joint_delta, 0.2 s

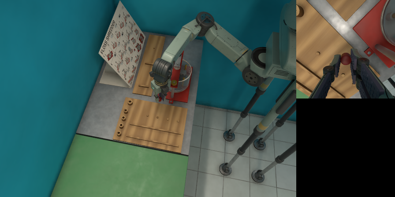R joints 32 105 -85 106 -74 90 116, 669 186 893, 1 0 -100, -66 -75 0, 20. Torso joints 609. Base. Camera 538 891 2009, 14 -52 -84, -96 -26 0

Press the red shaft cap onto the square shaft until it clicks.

R538532549499549538477490 B500500500
